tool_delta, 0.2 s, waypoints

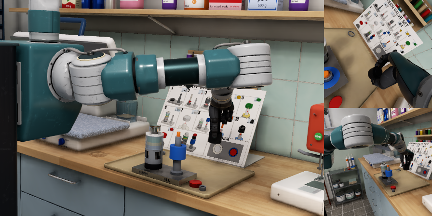R 185 318 1398, 1 100 1, 14 -1 99, 35, tips 15 21 124, 23 71 125, 6 72 125, -10 41 57, -22 41 52. Base. Camera 469, 1 17 99, 100 -4 0

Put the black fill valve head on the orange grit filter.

R546473469501501490486t501515497i499494499m500492498r500501499l500500500 B500500500
